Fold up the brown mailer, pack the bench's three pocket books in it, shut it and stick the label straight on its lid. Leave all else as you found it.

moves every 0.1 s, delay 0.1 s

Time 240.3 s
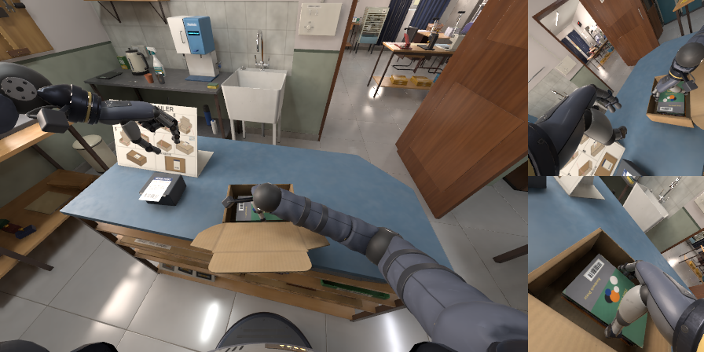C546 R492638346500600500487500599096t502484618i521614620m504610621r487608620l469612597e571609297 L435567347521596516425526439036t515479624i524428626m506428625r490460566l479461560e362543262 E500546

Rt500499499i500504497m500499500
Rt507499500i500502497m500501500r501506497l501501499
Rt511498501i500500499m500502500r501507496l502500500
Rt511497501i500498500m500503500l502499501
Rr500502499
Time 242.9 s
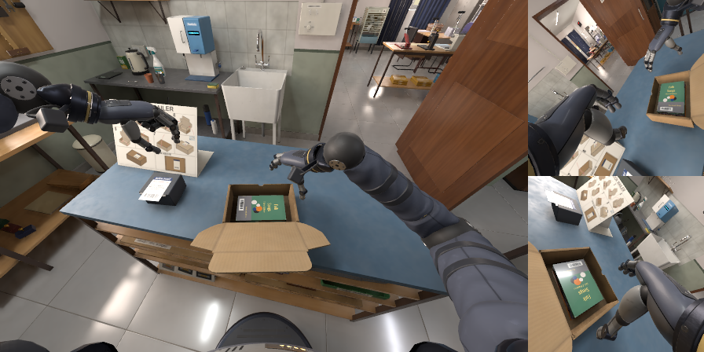C546 R515600344495600507442491581096t515479618i521614619m503615621r487615616l471613596e598593296 L435567347521596516425526439037t515479624i524428626m506428625r490460566l479461560e362543262 E500546

Lt500526500i495472499m499526462
Lt500524497i494478496m503516460
Li495489497m502505477
Lm500500489
Lm500500495
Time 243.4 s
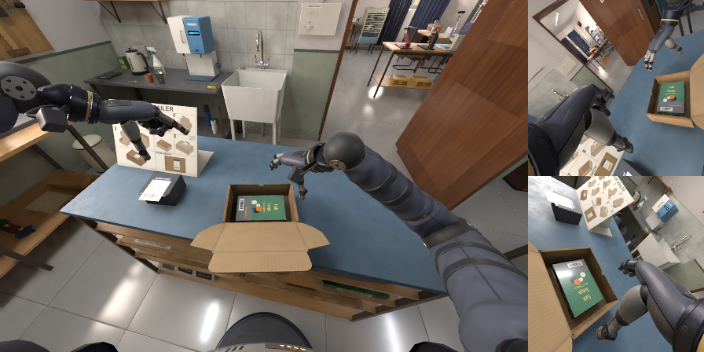C546 R515600344495600507442491581096t515479618i521614619m503615621r487615616l471613596e598593296 L435567347521596516425526439070t515511623i516395624m507457579r490460566l479461560e362543262 E500546

hold
hold
Rt500500501i499499501m500493501r500499501
Rt500503503i497496503m500469499r499482503l501491506
Rt500507504i495493504m501442481r501443492l503461511
Rt500508504i495492504m502442460r502430462l506433492
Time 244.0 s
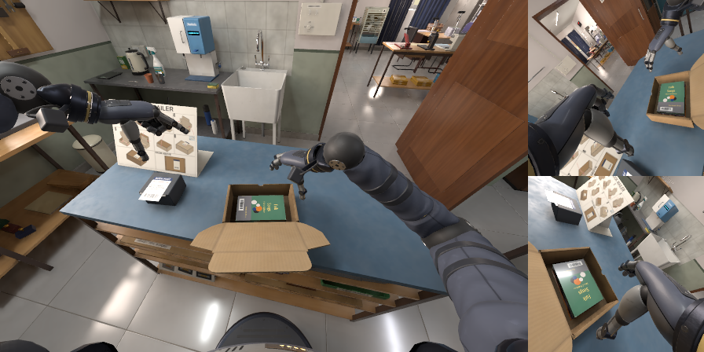C546 R515600344495600507442491581096t515481620i519612621m503592621r487602619l472606601e598593296 L435567347521596516425526439072t515512623i515395624m506456575r490460566l479461560e362543262 E500546

Rm503465462r502452451l506441463
Rr502483462l507471454
Rm500497493r501498485l502495474
Rm500499494r501500496l500499494
Rr500500498l500500498
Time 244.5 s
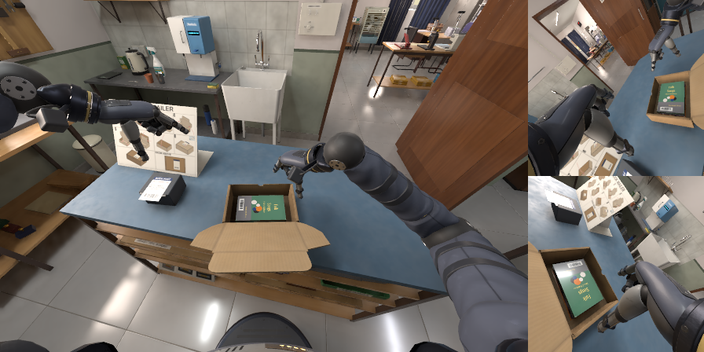C546 R515600344495600507442491581071t515487623i515604624m506544579r490540568l479539563e598593296 L435567347521596516425526439072t515512623i515395624m506456575r490460566l479461560e362543262 E500546

Rt500502501i500498501l500500497 Lt501496501i500504501
R504501496498496502500t500510501i500490501 L503506494498503498500t500485501i499515501
R510503489496490506500t500512501i500488501 L507516487496507496500t500484499i499517497
R514503485496487509500t500513501i500488496 L510522483494510495500t500487496i500514493
R515503484496486509500i500489489 L512522482493510494500t500490489i501513483
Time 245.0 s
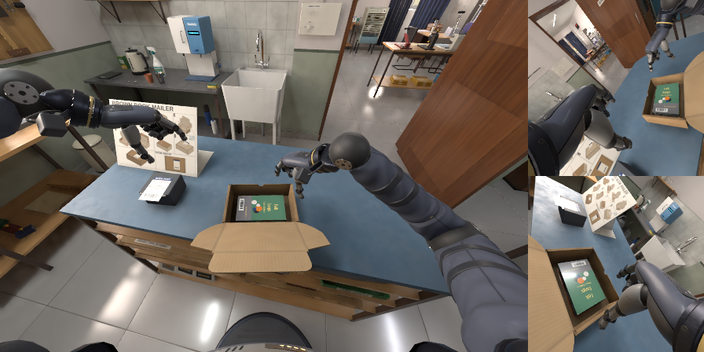C546 R517601341491599504437491577059t515495624i515594626m506544575r490540566l479539560e602593292 L436570344524596512423527442051t515499624i515410624m506456575r490460566l479461560e362544261 E500546

R514503485496486509500i501488483 L511522482494510494500t501489485i501506490
R513504485495486510500t500501497i500495490 L510522483494510494500t500495491i501503493
R513504485495486510500t500505493i500497493 L510523483493511494500t500497495i500500499
R513503485495486509500t501511485 L511523483493511495500t499496499i500504498m500500499r500500499l500500499
R513503485495486509500t501511488i500499500 L511522483494510495500t500499499i500500499r501500500l500500501
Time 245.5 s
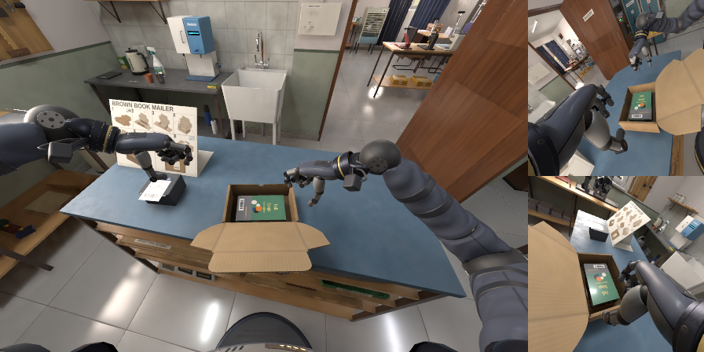C546 R524603332472596490420483557038t516508621i516578609m506544575r490540566l479539560e614595277 L443584333536593493415529455032t516485609i516422609m506456575r490460566l479461560e362549262 E500546

R513504485495486509500t500510500i501493498m500500498r500500498l500500498 L511522483494510494500t500496500i500504499m500500499r500500499l500500499
R513504485496486509500t499497502i500500499m500500499r500500499l500500499 L511523482494510494500t500502500i500499500m500500501r500501500l500500501
R513504485496485509500t499499496i500500499 L511523482493510494500t500497499i500503499m500500499r500500499l500500499
R513504486495485509500t500505493i501496499m500500499r500500499l500500499 L511523483493510494500t501501498i500498499m500500501r500500501l500500501
R513504486495486509500t500500494i500502501m500500501r500500501l500500501 L511523483494510495500
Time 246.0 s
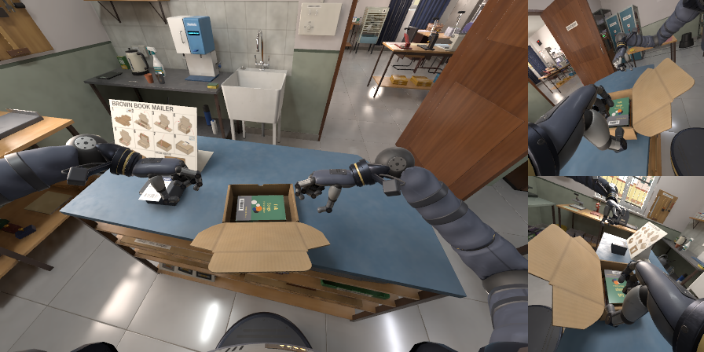C546 R530604324462589476412473539030t516515614i516576607m506544574r490540565l478539559e616596271 L449594324542588477412533467028t515483609i516424608m506456574r490460566l478461559e362552265 E500546

R512504485495486509500t500497499 L511523483494510495500m500500501
R512504485495486509500t500497498i499504501 L511522483494510494500e506506516
R509503490497490507500 L508515488495508496500
L503506495
R500500499499499500500
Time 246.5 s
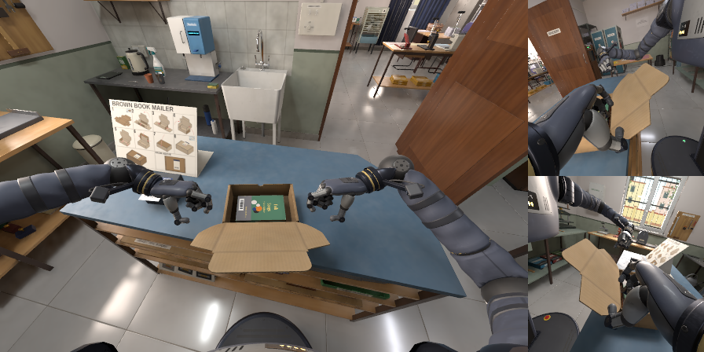C546 R536606316456580460410461520030t516516607i516578608m506544574r490540566l478539560e616600268 L454606315544580460410539479029t516484607i516422607m506456575r490460567l478461560e365555272 E500546

hold
hold
hold
hold
R501501500 L500499501
hold
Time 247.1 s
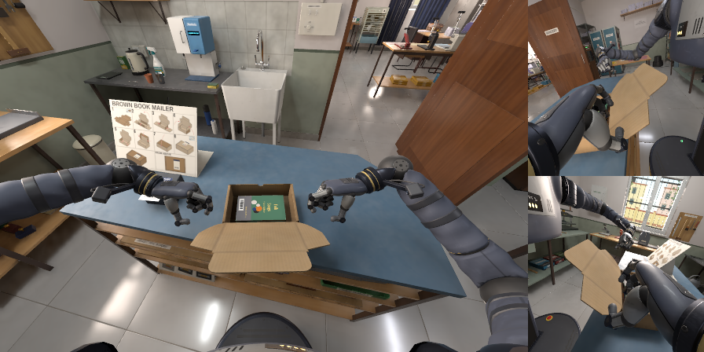C546 R536606316456580459410461519029t516516607i516578608m506544574r490540566l478539560e615600268 L454606314544580459410539479029t516484607i516422607m506456575r490460567l478461560e365555272 E500546

hold
R499513489499502503500 L502513489500498496500
R498526479499503506500 L504525480499497493500
R497527476499503505500e507505470 L505527477499498495500
R496521481 L505521481
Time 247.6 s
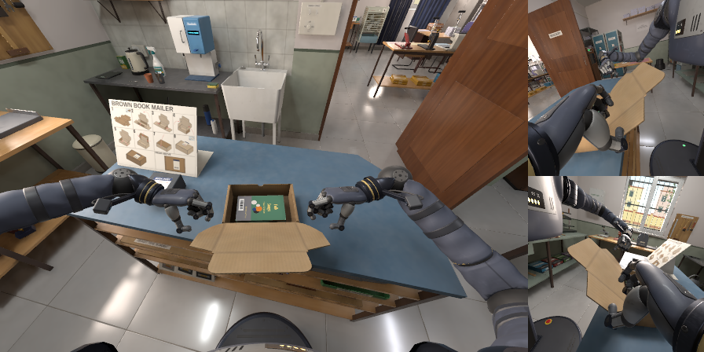C546 R535611311452578459412457522029t516516607i516578608m506544574r490540566l478539560e617602261 L455611310549577460413543477029t516484607i516422607m506456575r490460567l478461560e364558270 E500546

R491513490500500500500 L509513490
R486505498500499498500 L514505497500500502500
R484500501500498496500 L515501501500501504500
R486499501500496493500 L514499501500504507500
R490499501500492486500 L511498502499508514500
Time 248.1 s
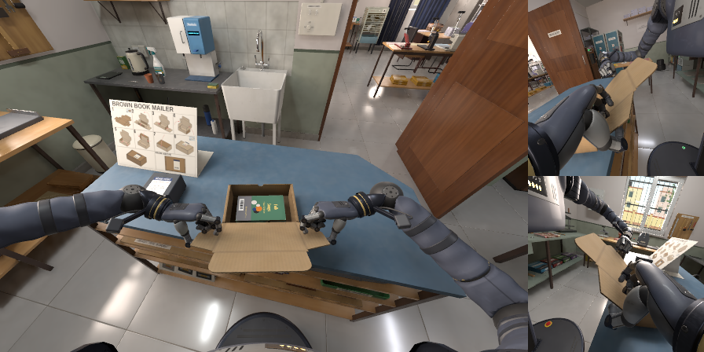C546 R529618306454578458411459521029t516516607i516578608m506544574r490540566l478539560e615604261 L461617306547579459412541477029t516484607i516422607m506456575r490460567l478461560e366560274 E500546

R493498503500488478500 L507497504499512522500
R496496506500487474500 L504496506499513526500t499500500
R497494508499486474500 L503494508499514526500
R496494508499486474500i500501500 L505493508498514526500e536467542
R494493507499486475500t500501500 L507493508498514526500
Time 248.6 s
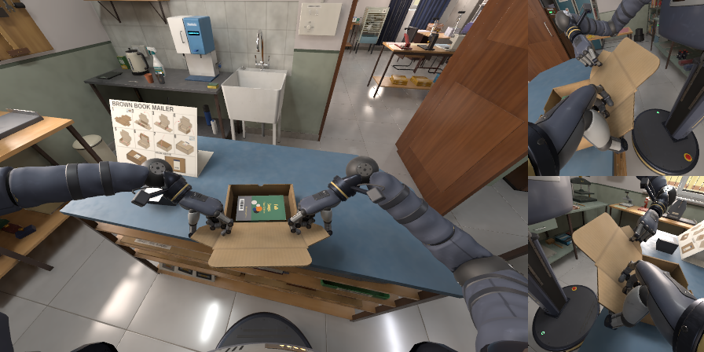C546 R528616308495588452400495502029t516516607i516577607m506544574r490540566l478539560e608600280 L463616307507588452400506496030t516484607i516422607m506456575r490460567l478461560e375550289 E500546

R490491509498488479500e468480544 L510491510498513522500
R486489511498491485500e474475538 L514488512497509516500t500499499
R483486511498499499500t500501499e489481520 L518486512497500501500
R481486510498508514500e501497501 L519486511498492486500
R482487508498513522500 L517488509498488479500
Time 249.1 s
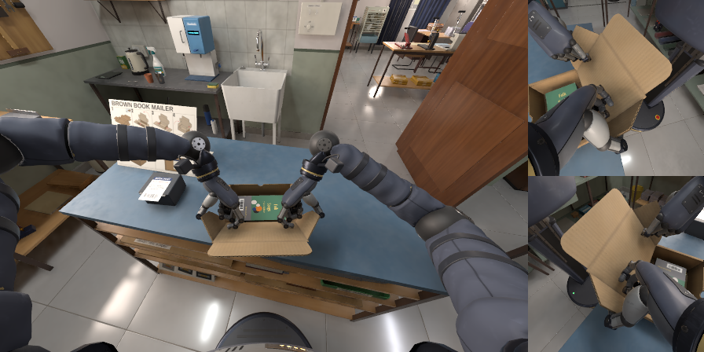C546 R524611313528582451404523485030t516515608i516578607m506544574r490540566l478539560e595589300 L467610313474582450404477512030t516485607i516422607m506456575r490460567l478461560e393539304 E500546

R483489506498514523500 L516489507498486477500
R485492505498514522500t501502499 L516491505499486477500t501499498
R487495504499513520500 L514494504500487480500
R492497502499509513500 L508497502500491488500
hold
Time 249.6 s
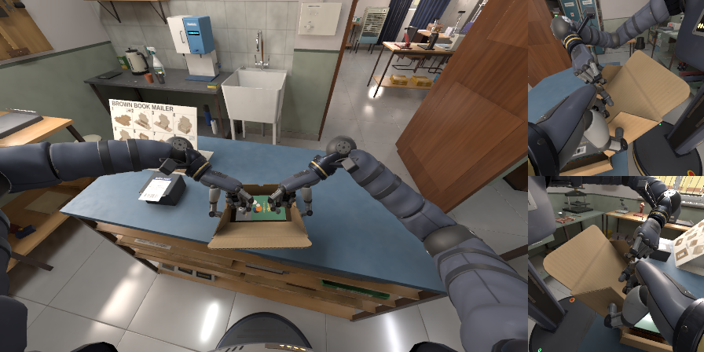C546 R513606317482583447402484509029t517516607i516578607m506544574r490540566l478539560e600597291 L477605317520583447402516489029t516484607i516422607m506456575r490460567l478461560e383550297 E500546

Rt499501499
hold
R502501500500499499500t499497503i499503505 L498501500500501501500t499504503i499496504
R512502498501495493500t498490513i499511516 L488502498501505507500t499511512i499489516
R523502498502492487500t497485517i499509516 L477502497501508512500t497516518i499491517
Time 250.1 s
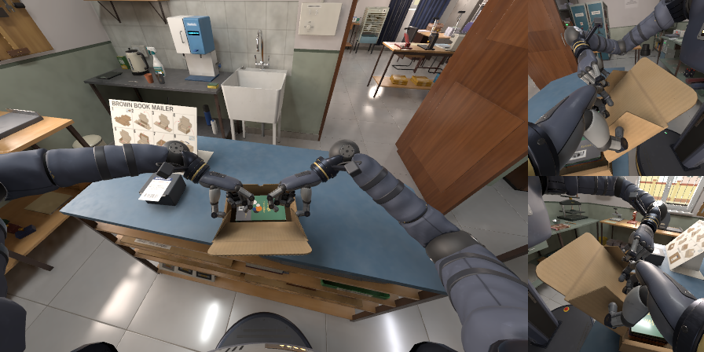C546 R513606317477582447403480512030t516517607i516579609m506544574r490540566l478539560e600598290 L478605317524582448403520486030t517484607i516421609m506456575r490460567l478461560e382551296 E500546

R530498501502496493500t498491513 L470498501501504507500t497510514
R532493505501502504500t502497506i501502503 L468493505501498496500t500501506i500498503
R532489508501508516500t502501501 L467489507502491485500t501499500
R530486508504512523500t501500500 L469487506505488477500
R526489502511510523500t499499499 L473490501512491477500t500501499
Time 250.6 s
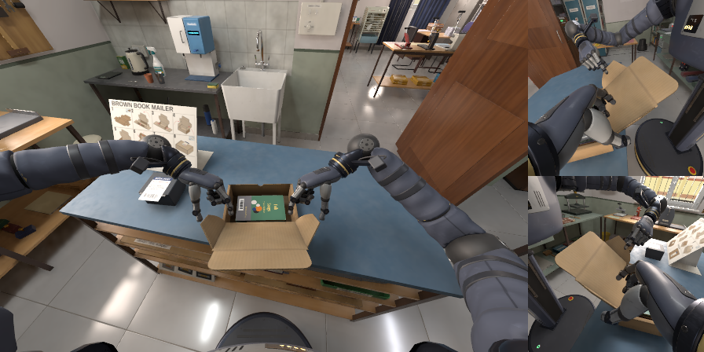C546 R528604319477583449403480511048t516504625i515591625m506544574r490540566l478539560e608594285 L463603318524583450403520487048t515496625i515410626m506456575r490460567l478461560e374551287 E500546

R522494495519505521500e523504457 L478494494519495480500
R519499490525502519500 L483498489525498482500
R517501487528501517500 L485501486529500484500
R515502485530500516500 L485502485530500485500
R515502485530500515500 L485502485530500485500
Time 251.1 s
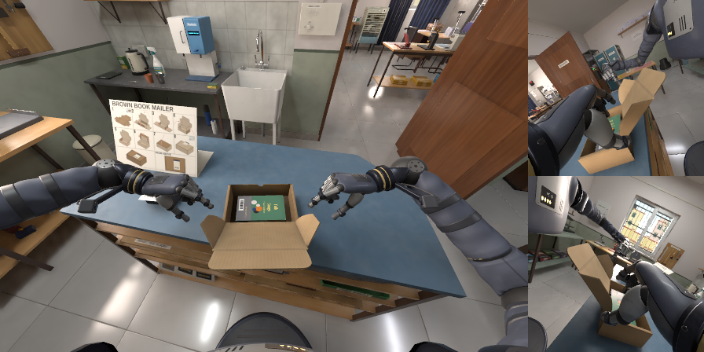C546 R538601318442579483419441504049t515503624i515591625m506544574r490540566l478539560e620597261 L453600317558580484419559495049t515497624i514409626m506456575r490460567l478461560e362558264 E500546

R515503486529500515500 L485503486530500485500
R515504487529500516500 L486504486530500485500
R514505487530499516500 L486504487530500485500
R514505487530499515500e478527470 L486504487531500486500
R514506488530500515500e475526475 L486505487531500486500
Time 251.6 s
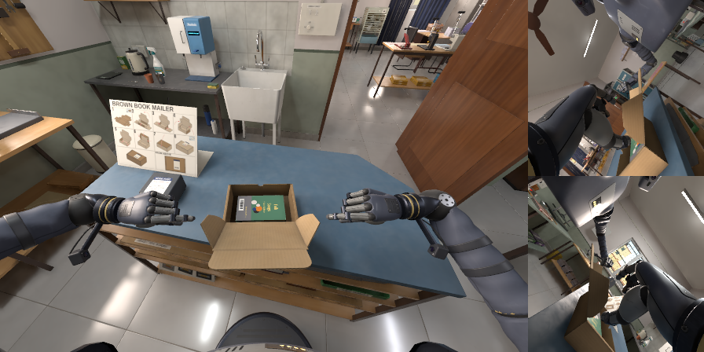C546 R546601312421557523438429466049t515503624i515591625m506544574r490540566l478539560e617607239 L445601311578557524438571532049t515497624i514409626m506456575r490460567l478461560e358558248 E500546

R512507488530499515500e472526481 L488506488531501486500
R504509488530498511500e472524489 L496509489531502490500
R495512489531497506500e474521494 L505512490531502495500
R485516490532497501500e476518497 L515516489532503500500
R478518490532497496500e478515497 L521518489533503504500
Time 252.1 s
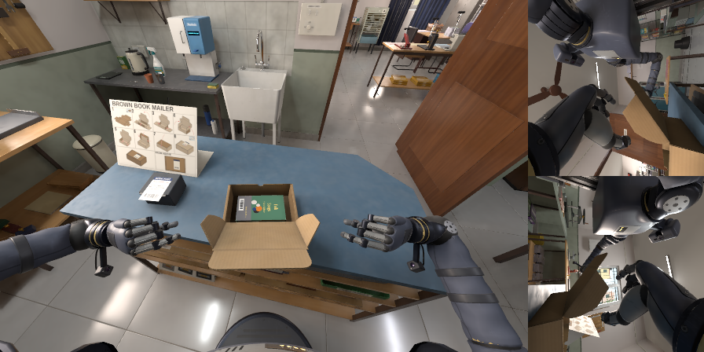C546 R549604306412519544453448428049t515503624i515591625m506544574r490540566l478539560e603620229 L442603305587519545452553570049t515497624i514409626m506456575r490460567l478461560e358559247 E500546

R476519488533497494500e480512496 L524519489533503507500
R478518489531497495500 L523518490531502507500
R486511493519498497500 L514511494520501504500
L505503498
hold
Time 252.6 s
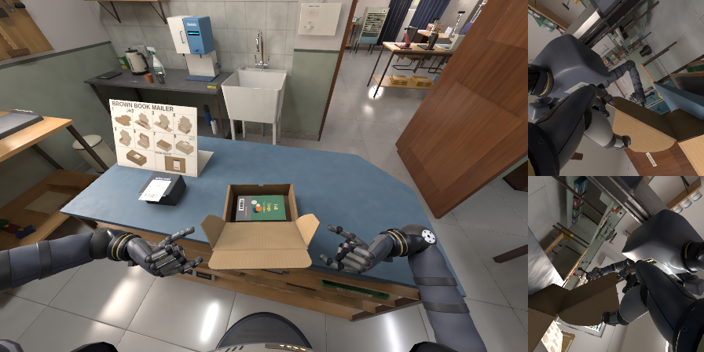C546 R538612301411500545455495411049t515503624i516591625m506544574r490540566l478539560e592626226 L453611300588501547453505588049t515497624i515409626m506456575r490460567l478461560e359562251 E500546

hold
R500500500
hold
R491499501501500500500 L508499501501500500500
R475497503503500499500 L524497503503500501500
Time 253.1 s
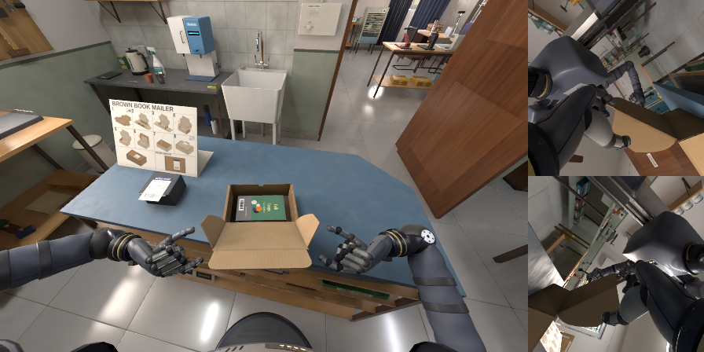C546 R538612301411501545455496411049t515503624i516591625m506544574r490540566l478539560e592626226 L453611300588501547453504588049t515497624i515409626m506456575r490460567l478461560e359562251 E500546

R468494506 L531494507e504504520
R473489510499500500500 L526489511499500500500e505504520
R479487512496500501500 L520486513496500499500e504502517
R483487512494500501500 L518487513493500498500e504503516
R487486515489500502500 L514486516489500497500e505503517
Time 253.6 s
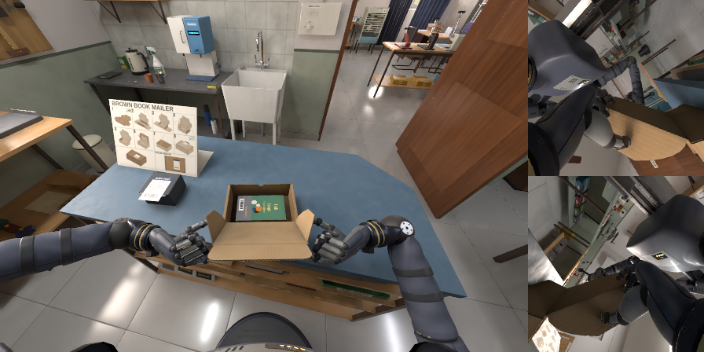C546 R524607305411502545455495411050t515502624i516591625m506544574r490540566l478539560e588629233 L466606305589501547453505588050t515498624i515409626m506456575r490460567l478461560e361564259 E500546

R491485520482501504500 L508485520482500496500e505503516
R495485526477501505500 L503485526477499495500
R498486530474502504500t499502501 L502486530474498495500
R499489532472502504500t499503501 L501489532472498495500t499498501
R500493532472503504500 L500493533471497495500
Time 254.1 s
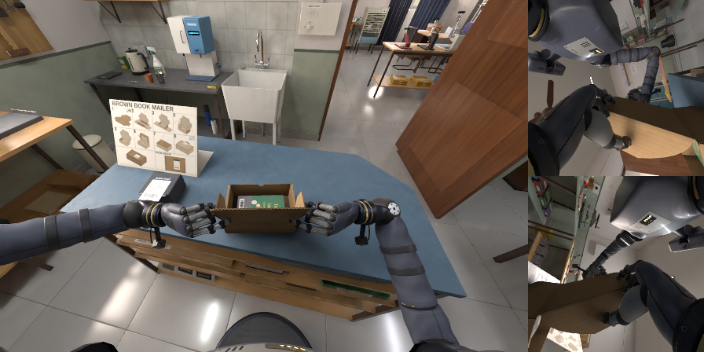C546 R521600320411515543455454424050t515502625i516591625m506544574r490540566l478539560e586629249 L469599319588515545454546576051t515499624i515409626m506456575r490460567l478461560e365566270 E500546

R499496533472503504500 L500497534471497496500
R499500533472503503500 L500500534472497497500t499498500
R499504533471503502500e503493519 L500504533472496497500t499498500
R500507533471503501500 L500508532472496497500
R500511531472503501500 L500511531472497498500
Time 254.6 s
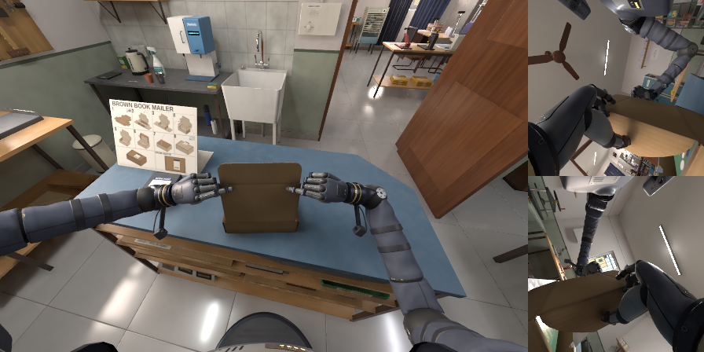C546 R521601336412531536455422457049t515503625i515591625m506544574r490540566l478539560e587627258 L469600335587531538454578542049t515497625i515409626m506456575r490460567l478461560e369568277 E500546

R499514529472503500500t500501499 L500514530471498499500e512500520
R499517528471502500500 L500517528471498499500t500499500
R500520526471502500500 L500520526472498500500t500499499
R500521522473501500500 L500522523472499500500
R500522519474500499500 L499523519473500500500
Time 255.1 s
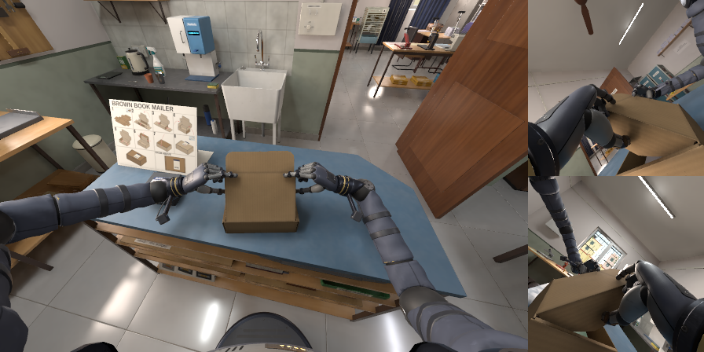C546 R521610350413546518455411505048t515504624i516591625m506544574r490540566l478539560e587624267 L469609350587546520455589494049t515497624i515409626m506456575r490460567l478461560e375569287 E500546

R500517514480500499500 L499518513480500500500t500499500
R500509507490501500500 L500509506
R500502501498501500500 L501502501498499500500
Ri499500500
Rt499500501
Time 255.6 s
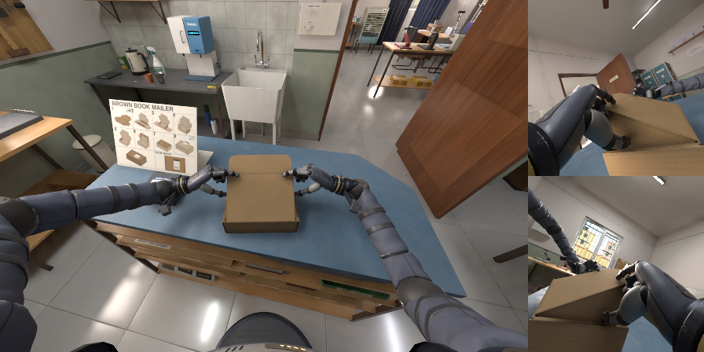C546 R521616354413549507454415526049t515503624i516591625m506544574r490540566l478539560e587622272 L469615354587549509455585473049t515497624i515409626m506456574r490460567l478461560e380571292 E500546

hold
L499500500t501499501
R501500500 L494497500
R503500500i500499500e504497500 L490492499
Rt501504500i501494500m500500499r500500499l501500499 L492478494500499501500
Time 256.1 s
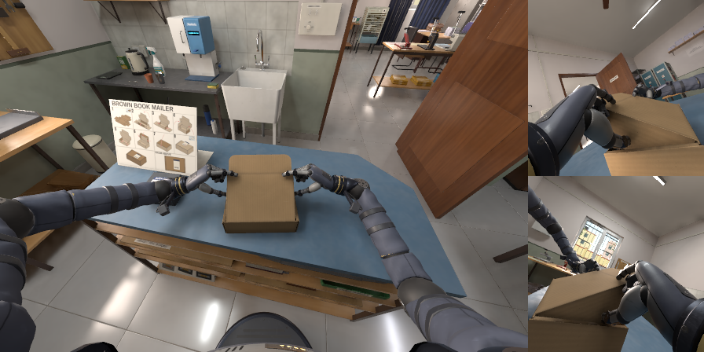C546 R521616354413549507454415525049t514503625i515591625m506544574r490540566l478539560e587622271 L467614354587549509455585474049t515497625i515409626m506456575r490460567l478461560e379570292 E500546

Rt501506500i501492500m500500497r500500497l501500497 L499468487498496502500t500501500
Rt501499500i499500500m500500501r500501500l501500500 L513478479496489503500
Ri499502500m500500501r500500501l500500501 L526496475495483505500e484502475
Rt500496499 L525505478496485506500
L518506485497490504500
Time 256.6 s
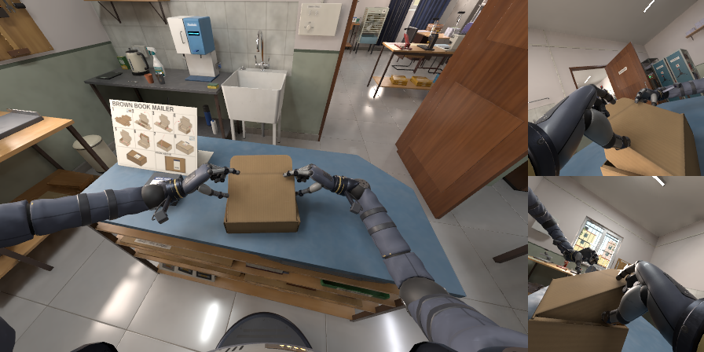C546 R522616355413549507454415525048t515503625i515590625m506544574r490540566l479539559e588622272 L472606345581555521456581461050t514498625i515409626m506456575r490460567l478461560e371566281 E500546

L514505490497492503500
L513505491497492502500
L513505490498492502500
Rt501500501 L512505490498492503500
Rt501501501 L511503491498493502500e503526488
